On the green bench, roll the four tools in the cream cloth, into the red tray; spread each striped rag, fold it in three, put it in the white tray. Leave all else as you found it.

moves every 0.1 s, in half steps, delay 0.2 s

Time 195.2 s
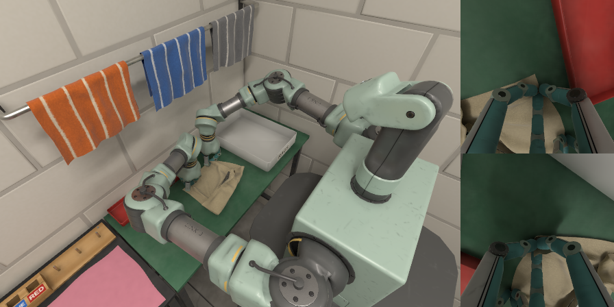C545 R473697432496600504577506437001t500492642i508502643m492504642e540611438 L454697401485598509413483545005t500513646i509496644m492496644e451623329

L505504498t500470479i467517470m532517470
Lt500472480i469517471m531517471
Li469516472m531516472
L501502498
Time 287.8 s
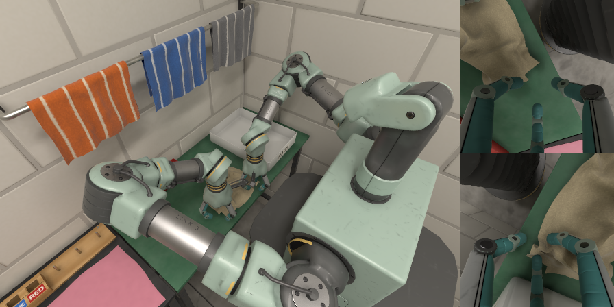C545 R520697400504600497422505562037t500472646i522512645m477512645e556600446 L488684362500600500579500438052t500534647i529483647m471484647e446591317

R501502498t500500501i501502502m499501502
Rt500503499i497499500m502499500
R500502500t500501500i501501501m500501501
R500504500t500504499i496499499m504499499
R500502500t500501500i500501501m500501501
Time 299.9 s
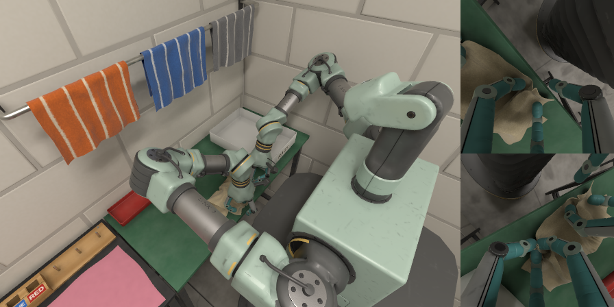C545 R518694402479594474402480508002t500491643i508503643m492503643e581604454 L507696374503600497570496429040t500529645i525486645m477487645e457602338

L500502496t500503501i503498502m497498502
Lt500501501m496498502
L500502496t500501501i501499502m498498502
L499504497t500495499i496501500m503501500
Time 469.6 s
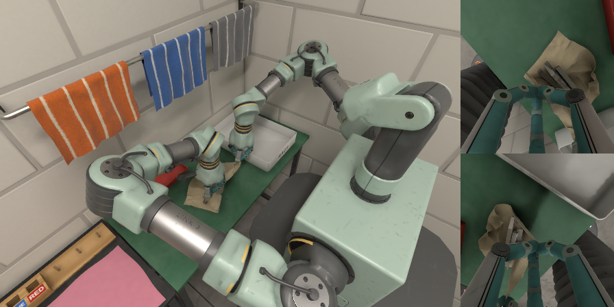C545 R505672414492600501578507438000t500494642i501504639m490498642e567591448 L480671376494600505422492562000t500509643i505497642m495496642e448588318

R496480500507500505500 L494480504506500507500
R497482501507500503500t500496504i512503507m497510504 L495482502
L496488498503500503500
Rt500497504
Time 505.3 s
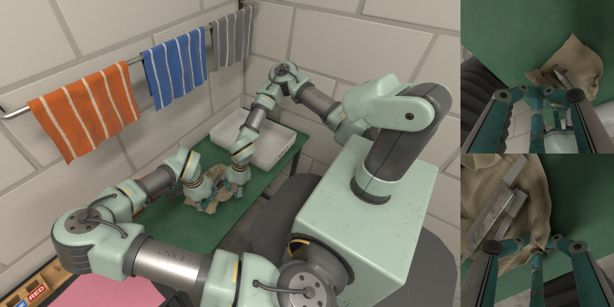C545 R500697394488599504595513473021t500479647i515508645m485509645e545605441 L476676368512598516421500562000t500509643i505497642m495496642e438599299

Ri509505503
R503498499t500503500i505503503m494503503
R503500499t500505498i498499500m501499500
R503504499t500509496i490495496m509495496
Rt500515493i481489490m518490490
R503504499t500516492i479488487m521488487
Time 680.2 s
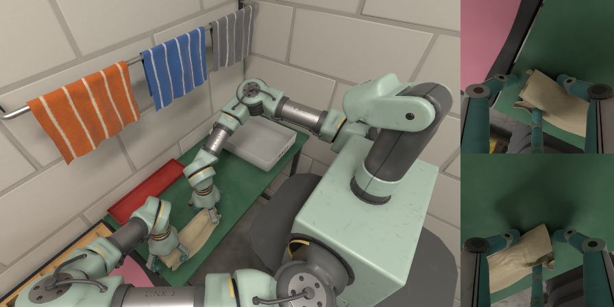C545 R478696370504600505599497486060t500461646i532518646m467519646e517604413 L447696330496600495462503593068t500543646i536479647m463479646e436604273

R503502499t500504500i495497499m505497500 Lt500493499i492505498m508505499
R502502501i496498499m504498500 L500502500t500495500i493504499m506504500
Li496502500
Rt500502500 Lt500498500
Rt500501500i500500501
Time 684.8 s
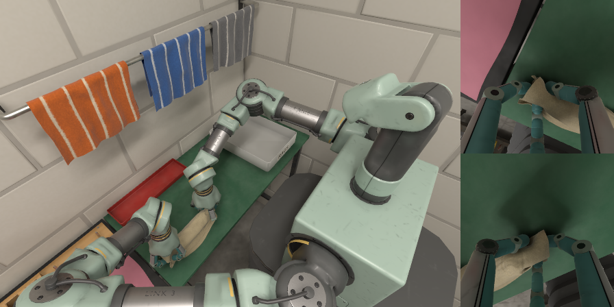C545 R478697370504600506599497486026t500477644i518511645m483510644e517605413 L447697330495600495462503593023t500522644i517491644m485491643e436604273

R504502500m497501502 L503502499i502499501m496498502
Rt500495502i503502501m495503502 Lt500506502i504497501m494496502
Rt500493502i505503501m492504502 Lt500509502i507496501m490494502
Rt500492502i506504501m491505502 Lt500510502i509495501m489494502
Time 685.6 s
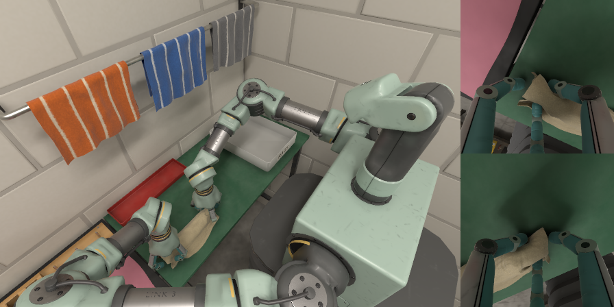C545 R478696370504600506599497486041t500472646i526515647m477514645e517605413 L447696330495600495462503593042t500529645i527484647m477486645e436604272

Rt500495501i499499499m494503502 L503502499t500501501i497501500m498499502
Rt500501500i497498499m499500501 Lt500492498i490506496m508505498
Rt500506498i492495497m507496498 Lt500485495i482511492m517510493
R503502499t500512497i486492495m513492496 L503502499t500482494i480512491m520512491
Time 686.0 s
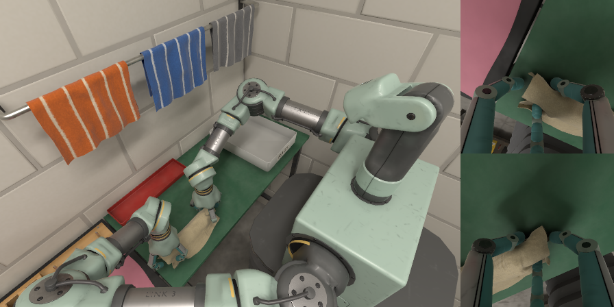C545 R478696370504600505599497486045t500469646i526515646m474515646e517604413 L447696330495600495462503593044t500531646i525485646m475485646e436604272

Rt500516494i481489491m519489492 Li486508494m515509494
Rt500515495i483490492m517490492 Lt500495499i495503499m505503499
R504498500t500508498i492495497m509495497 L503498499t500500502i501499503m499499503
R504498500t500501501i501500502m499500502 L503502499t500501502i503498503m497498503
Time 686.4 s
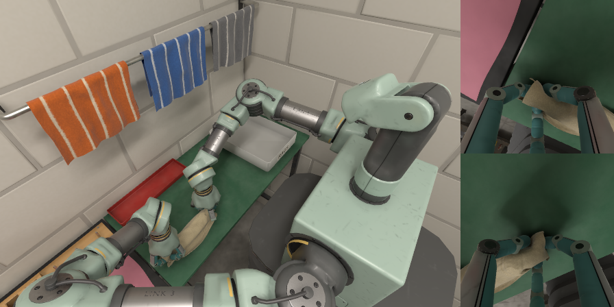C545 R478697370504600506599497486006t500485641i507504639m491505639e517605413 L447697330495600495462503593012t500517642i511494640m489494641e436604273

R502500501t500498502i504503504m496502504 L503504499t500502502i504497503m496498503
R502502501t500497502i505503504m495503504 L503504499t500502502i503498503m497498503
R502504501t500497502m495503503 Lt500503502i503498502m496498502
Ri504502503m496502503 Li503498502m496498503
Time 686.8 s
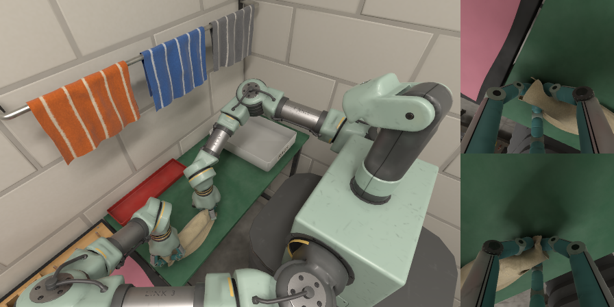C545 R478697370504600506599497486011t500484643i511506642m489507642e517605413 L447697330495600495462503593016t500517643i514492644m487493643e436604273

Rt500497503i503502502m495502503 Lt500503502
Rt500496503i503502502m495502503 L503504499t500504502
Rm495503503 L503502499m495497502
R502502501t500494502i504502501m494503503 Lt500506502i504498501m494496502
Rt500491502i506504501m491505503 Lt500508503i506496502m491495503
Rt500490503i507504501m490505503 Lt500508503i507496502m491495503
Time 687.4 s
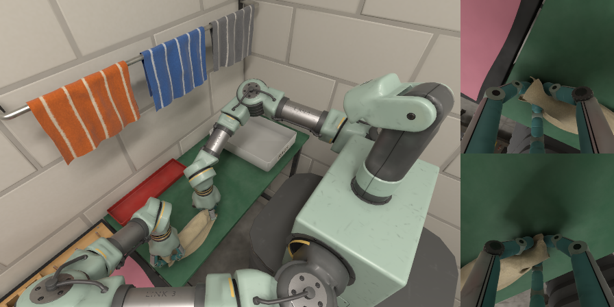C545 R478697370504600506599497486018t500484644i516509646m487508644e517605413 L447697330495600495462503593021t500519644i517490645m485491644e436604273

R503502499t500490503m490505503 L503502499t500509503i505497501m491495503
Rt500491502m490505503 Lt500509502m491495503
R504502502t500491502m490505503 L503502499t500509502m491495503
R502502501t500491502m491505503 Lt500508502m491495503
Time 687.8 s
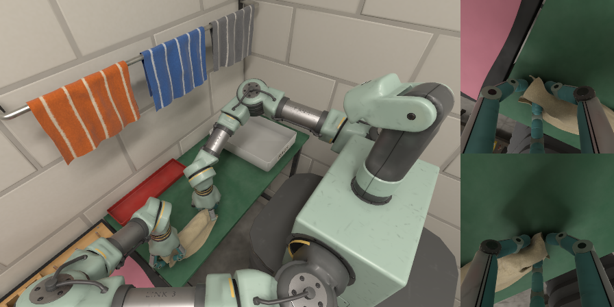C545 R478697370504600506599497486032t500477646i522513647m481511645e517605413 L447696330495600495462503593033t500524646i523487647m480489645e436604272

Rt500499501i497498499m498501501 Lt500501501i497502499m498499501
Rt500507498i491495496m506496498 Lt500494499i492505497m505503499
R504502500t500513496i485491493m513492495 L503502499t500488496i485509493m513508495
Rt500515494i483490491m517489492 Lt500485494i483510491m517510492
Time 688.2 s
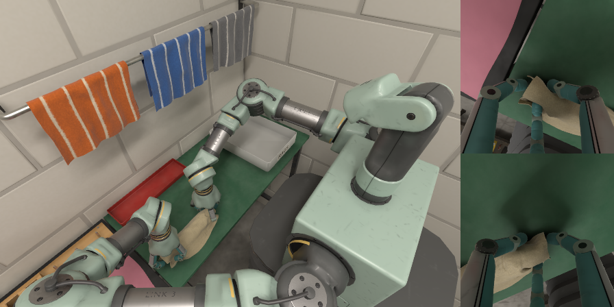C545 R477696370504600506599497486032t500475646i520511646m480513645e517605413 L447696330495600495462502593033t500526646i521488646m479488645e436604272

Rt500512495i487492493m514491493 Lt500487495i485508492m515509492
Rt500506498i494497498m507496497 Lt500494498i493504497m507504497
R504500502t500501501i500501502m501500501 L504498500t500498501i498501501m502501501
Rt500499502i502502503m498502502 L504500502t500501501i501499502m500499502
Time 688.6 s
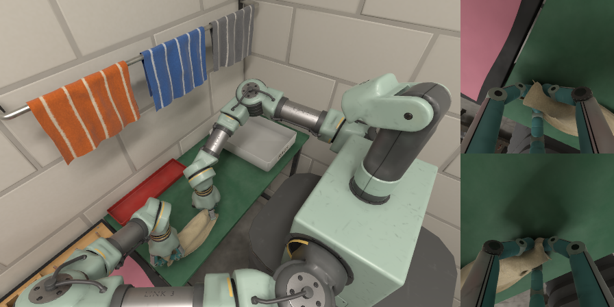C545 R478697370504600506599497486007t500486642i509504640m491505641e517605413 L447697329495600495462503593009t500515643i509495641m490495641e436604272

R502504501t500498502i503502503m497502503 L502502501t500501501i502498502m499499502
R502504501i503502502 L502504501t500502501i502498502m498499501
Rt500497502i503502502m497501502 Lt500503502i503498502m497499502
Ri503502502 Li503498502m496498502
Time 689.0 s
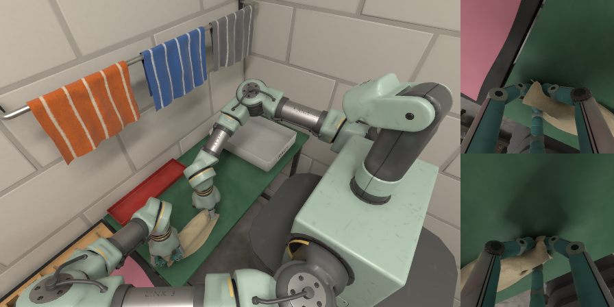C545 R478697370504600506599497486010t500486643i511506643m489507643e517605413 L447697330495600495462503593011t500515643i511493643m489493643e436604273

Rt500496502i503502502m496502502
Ri503502502 Lt500504502i502499501
Rm496502503 Li502499501m496498502
Rt500496503i503502502
Rm496502503
Lt500504503
Rt500499501i499499500m500499501 Lt500500501i496503498m501501500
Rt500505498i492495496m506495497 Lt500491497i485509492m512507494
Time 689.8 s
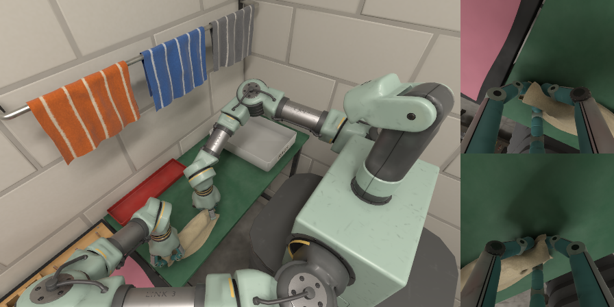C545 R478697370504600506599497486012t500486645i512507645m489507644e517605413 L447697330495600495462503593015t500515644i515491646m488493644e436604273

Rt500509496i486492492m512492493 L503504499t500483491i474515482m523513485
Rt500509496 Lt500481489i476514482m523514483
R506504500t500509496i488493493m512493493 Lt500482489i476513482m523513483
Rt500518490i478488483m522487484 Lt500477485i471516475m529516476
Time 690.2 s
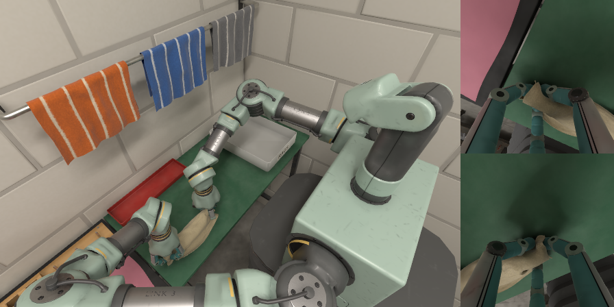C545 R477697370504600506599497486006t500488644i509505644m491506643e517605413 L447697330495600495462503593006t500512643i509495643m490495643e436605273

Rt500525484i470483473m530482474 Li471517474m529516475
Rt500525483m530482473 Lt500476485
hold
Ri470484473 Lm529517475
Li470517474
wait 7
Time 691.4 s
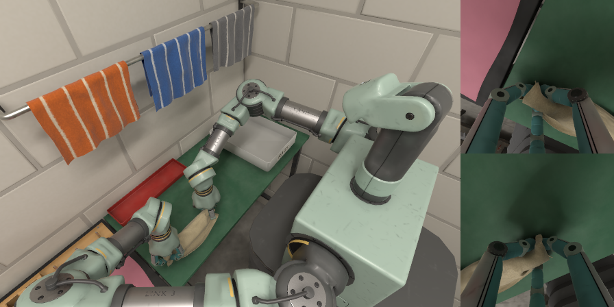C545 R477697370504600506599497486004t500489643i508504643m491506643e517605413 L447697330495600495462503593006t500511643i509495643m491495642e436605273

hold
R504502500 L503500497
R504500500 L503498497
R505496498 L503496497
R505494498500502500500 L503492499
R505490498 L504488500498500499500
R503486499 L504486500
R503484499 L504484500
R503486499 L504486500500502500500
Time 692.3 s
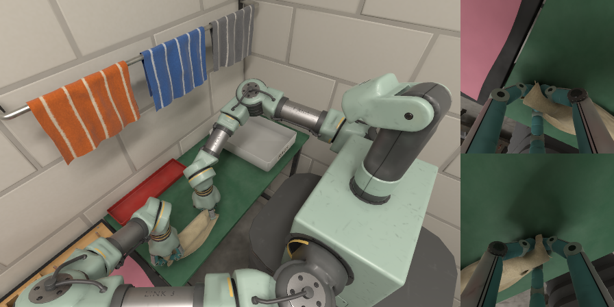C545 R478696370504600506599497485004t500490643i508504643m491506643e517604413 L447696330495600494462504593005t500511643i509495643m491495643e436604273

R503486499498500499500 L504486500t500476484
R503486499 L504486502
R502484501 L504484502
R503484499 L504484502
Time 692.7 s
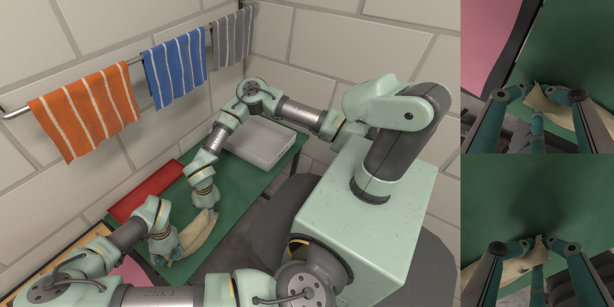C545 R478694370504600505599496485004t500490643i508504643m491506643e517603413 L447694329496600494463504593005t500511643i509495643m490495643e436603272

R503484499 L504482502
R501484498 L504482502
R501484498 L504484502
R501482498 L504486502
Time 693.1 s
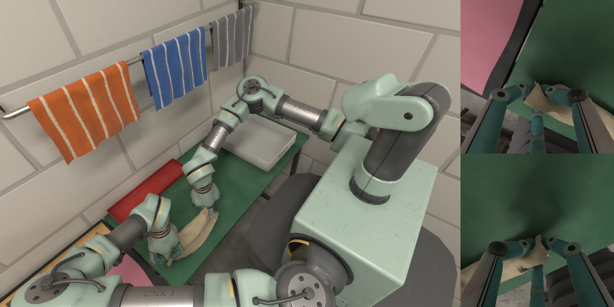C545 R478693370505600505599496485003t500490643i507503643m491506643e518602413 L448692330496600494463504593005t500511643i509495643m490495643e436601272

R503486499 L504484502
R503488499 Lm530516474
hold
hold
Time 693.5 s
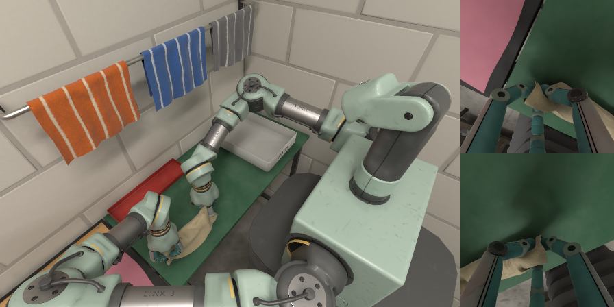C545 R477691369505600505599496485003t500490643i507503643m491505643e518601413 L448691330496600494463504593005t500511643i508495643m490495643e436600272

hold
hold
hold
hold
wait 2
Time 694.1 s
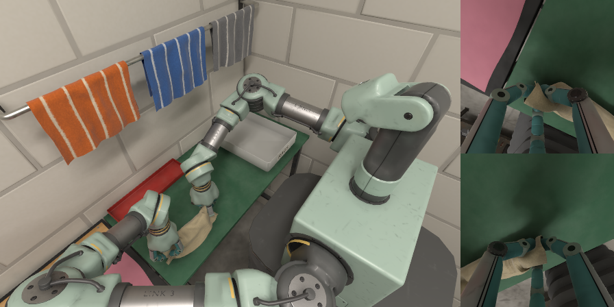C545 R477690369505600505599496485003t500489643i507503643m491505643e518600413 L448690330496600494463504593005t500511643i508495643m490495643e436600272

hold
hold
hold
hold
Rm530482473
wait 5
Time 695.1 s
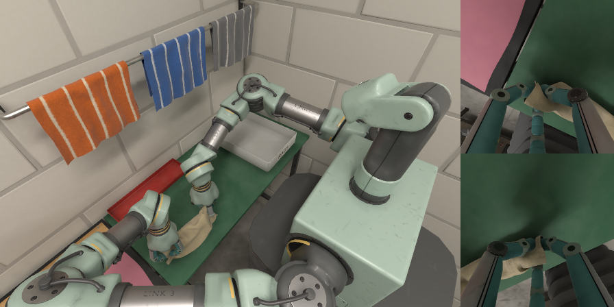C545 R477690369505600505599496485003t500489643i507503643m491505643e518600413 L448690330496600494463504593005t500511643i508495643m490495643e436600272

hold
hold
hold
hold
hold
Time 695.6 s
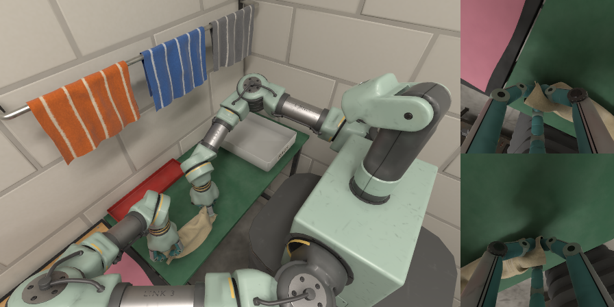C545 R477690369505600505599496485003t500489643i506503642m491505643e518600413 L448690330496600494463504593005t500511643i508495643m490495643e436600272

R501492503502500501500 L501490503
R500486504 L498484506502500501500
R495480507503500503500 L494478508
R492474510 L491474511503498503500
R488470512502500505500 L489470515505498504500
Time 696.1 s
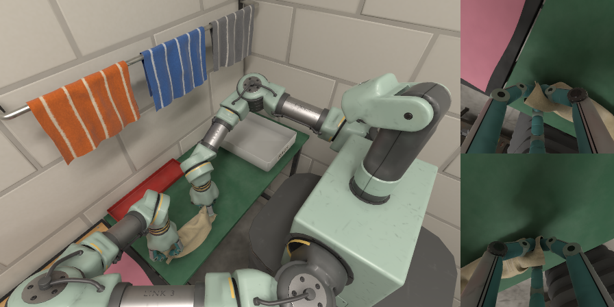C545 R477689370504600506599497485003t500489643i506503642m490505643e518599413 L447689331495600495463503593005t500511643i508495643m490495643e436600272

R487470514504500506500 L488470519504500506500
R485472515504500506500 L485472520504500506500
R484476517506500507500 L485476520504500506500
R481480518506500507500i473485475 L483480521506500507500
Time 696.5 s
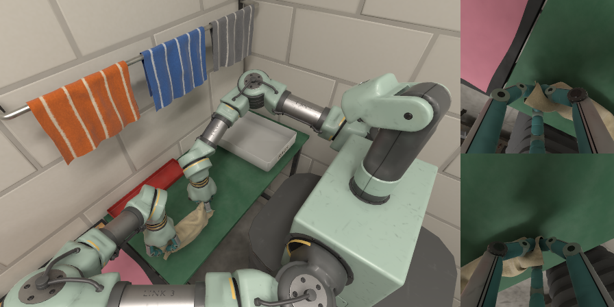C545 R474686372502600508599499485003t500489643i506503642m490505643e518596413 L445685333493600496463501593005t500511643i508495643m490495643e437597273

R481484518506500507500 L483484521508500508500
R481486520505500509500 L482486523508500508500
R482486523507500509500 L482486523508500508500
R481486525507500509500 L481486525507500509500
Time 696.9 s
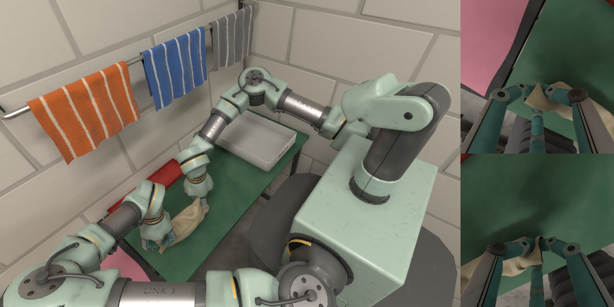C545 R470683375498599511599503485003t500489643i506503642m490505643e518594412 L441683337489599500463496593005t500511643i508495643m490495643e437596274

R481486525507500509500 L480486526507500509500
R478488526505500509500 L478488526507500509500
R478488526505500509500 L478488526508500508500
R478490526505500509500 L478490526506500507500
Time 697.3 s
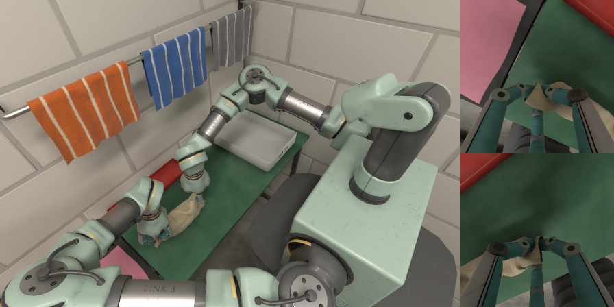C545 R466681379493599515599509486003t500489643i506503642m490505643e519593412 L437681341484599503463491592005t500511643i508495643m490495643e437596275

R480490526507500509500 L478490527507500509500
R479490528507500509500 L480490526507500509500
R479490528507500509500 L478490526507500509500
R479492528507500509500 L478490526507500509500
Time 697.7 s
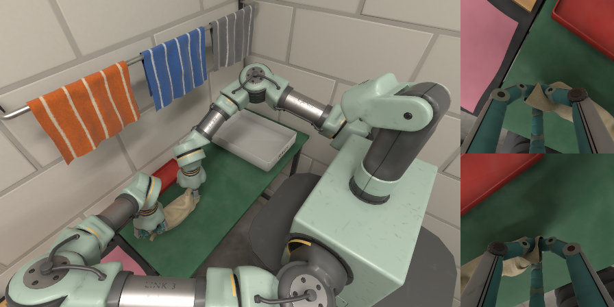C545 R462680384488598518598514486003t500490643i506503642m490505643e519592413 L433681346480598507463486592005t500511643i508495643m490495643e437596278

R478492526507500509500 L478490526507500509500
R478492526505500509500 L478492526508500508500e500500520
R478492526506500507500 L478492526508500508500
R480494526508500508500 L478492526508500508500
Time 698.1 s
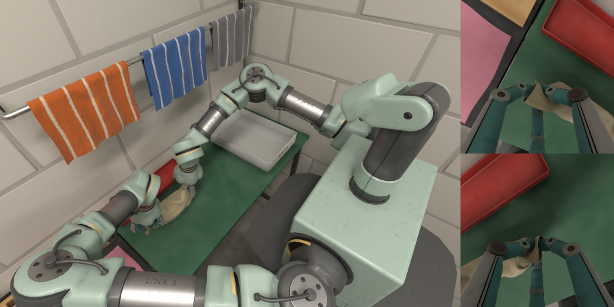C545 R457680389483596522597520487003t500490643i506503642m490505643e519592413 L428680351475596511464480591005t500511643i508495643m490495643e437596280

R481494525507500509500 L478492526507500509500
R481494525507500509500 L480494526507500509500
R481494525507500509500 L481494525507500509500
R481494525507500509500 L480494526507500509500
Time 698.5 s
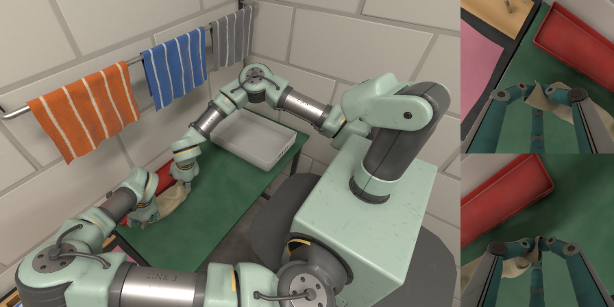C545 R453679393479594526596524488003t500490643i506503642m490505643e519593413 L424679355471595514465476590005t500511644i508495642m491495643e437597282

R481494525507500509500 L479494524507500509500
R481494525507500509500 L478494526507500509500
R481494525507500509500 L479494524507500509500
R479494524507500509500 L478494526507500509500
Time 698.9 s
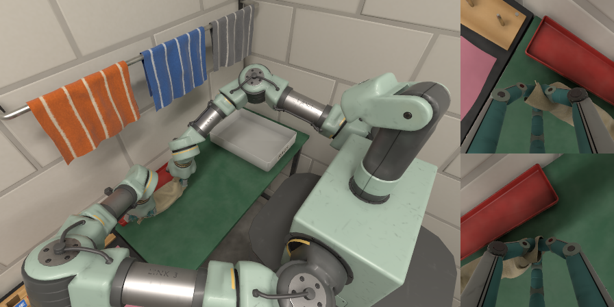C545 R449679398475592529595530489003t500490643i506503642m490505643e519593413 L419679360466592518466471590005t500511644i508495642m491495643e436598285

R478494526507500509500 L478494526507500509500
R479494524505500509500 L479494524508500508500
R479494524507500509500 L479494524508500508500
R479494524507500509500 L479494524507500509500
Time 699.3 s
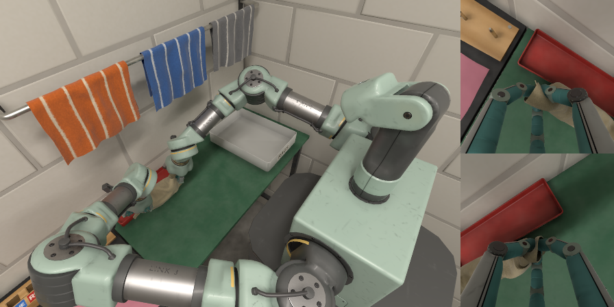C545 R445679402470590533593534490003t500490643i506503642m490505643e518594412 L415679365462590521468466588005t500511644i508496642m491495643e436599287

R479494524507500509500 L479494524507500509500
R479494524505500509500 L479494524507500509500
R479496524505500509500 L477494523506500507500
R479496524 L477494523506500507500
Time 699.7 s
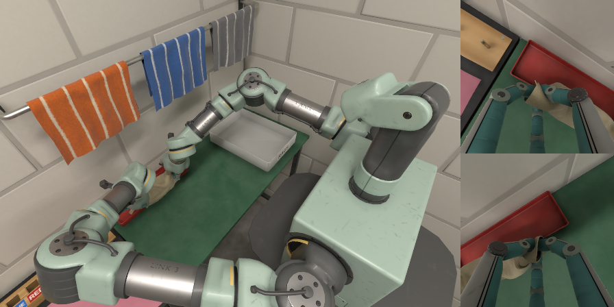C545 R440679407466587536592539491003t500490643i506503642m490505643e518596412 L411679369457587524470461587005t500511644i508496642m491495643e436601289

R477496523504500506500 L477494523506500507500
R477496523504500506500 L477496523506500507500
R477496523506500507500 L477498523506500507500
R480498522506500507500 L478496521
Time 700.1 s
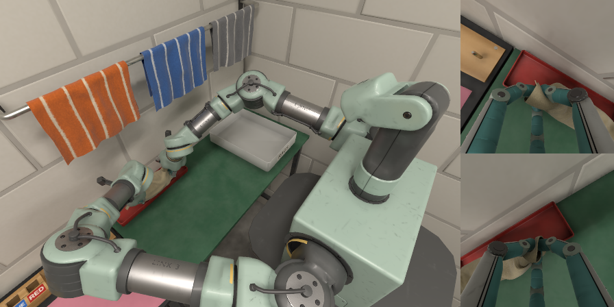C545 R436679411463585538590543492003t500490643i506503642m490505643e517598412 L406679373454585527471457586005t500511644i508496642m491495643e437603292

R483496521504500506500 L481496518504500506500
R487496516502500505500 L485494515
R491494511502500505500 L491496511503500503500
R496494505
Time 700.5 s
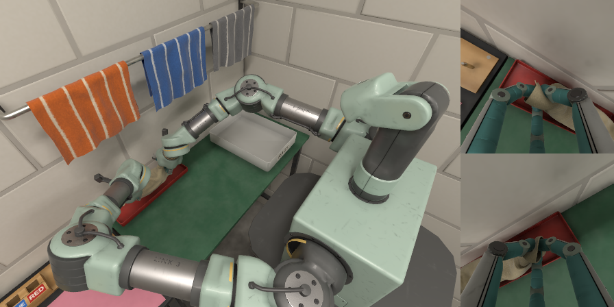C545 R431680415460582541589546494003t500490643i506503642m490505643e516601411 L401680377452583529472454585005t500511644i508496642m491495643e437605294

hold
hold
R504496500
L503494499
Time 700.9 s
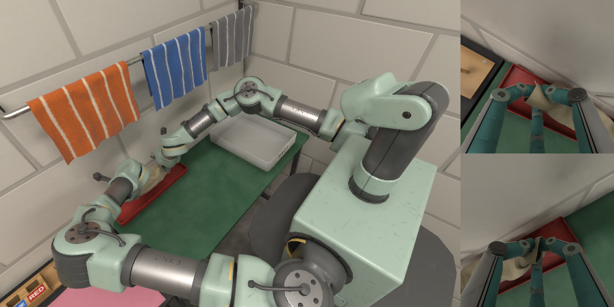C545 R430679416459581541588547494003t500490643i506503642m490505643e516601411 L400680378451582529473454584005t500511644i508496642m491495643e437605295

hold
hold
hold
R504496500 L504496500
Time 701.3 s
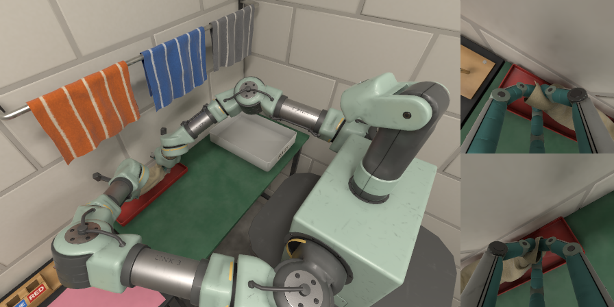C545 R430680416459581541588547494003t500490643i506503642m490505643e516601410 L400680378451582529473454584005t500511644i508496642m491495643e437605295

R504500500500500500500 L504498500
R504504500498500499500 L504504500
R505508498 L506506500
R503510497498500499500 L507510499500502500500
R504512495 L507510499
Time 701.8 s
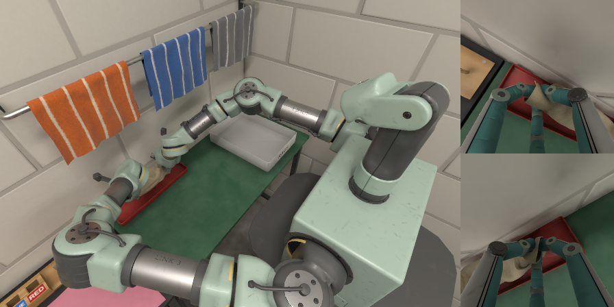C545 R430681416460582541588547494003t500490643i506503642m490505643e516603410 L400681378451582529473454584005t500511644i508496642m491495643e437606295

R506514496498500499500 L507514499
R506514496 L507514499
R506514496499500497500 L509514499498500499500
R506512496497500497500 L507512499497500497500
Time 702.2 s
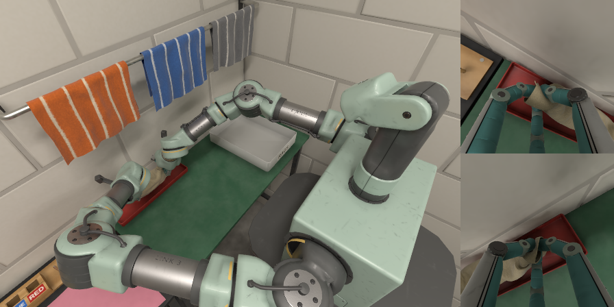C545 R430684415460583540589546493003t500490643i506503642m490505643e515605410 L400684378451582530473454585005t500511644i508496642m491494643e437608296

R506512496 L508510497
R508510497496500498500 L508508497497500497500
R508508497 L508506497499500497500
R508504497498500499500 L507504499
